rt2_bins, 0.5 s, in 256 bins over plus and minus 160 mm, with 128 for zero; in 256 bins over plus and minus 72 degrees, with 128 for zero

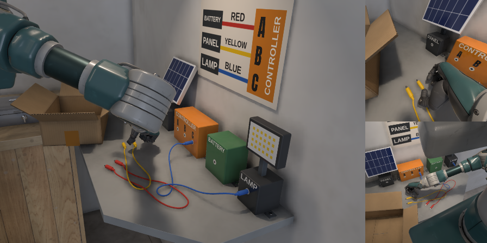R 444 22 936, -20 44 -87, 91 42 1, 15, tips 17 26 106, 17 68 107, 6 44 74, -10 40 66, -21 39 59. Base. Camera 87 -869 1410, 48 79 -38, 86 -51 3

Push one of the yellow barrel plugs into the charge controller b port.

0 126 138 109 128 128 128 214 128 128 128 128 128 128 128 128 128 128 128 128 128 128 128 128 128 128
